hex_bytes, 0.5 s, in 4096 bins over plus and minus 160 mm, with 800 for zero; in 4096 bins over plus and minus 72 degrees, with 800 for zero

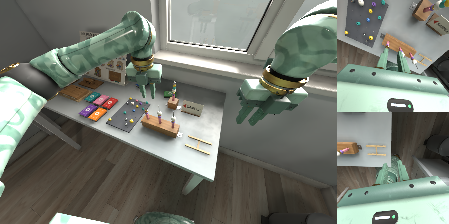R 230 263 204, -1 100 0, 99 1 -14, 26. L -79 291 353, 0 100 1, 99 0 -13, 26. Base. Camera 475, 0 74 67, 100 0 0

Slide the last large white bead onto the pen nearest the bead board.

800800800800800800C24AC83ECAD57FE7FFA21C40800800800
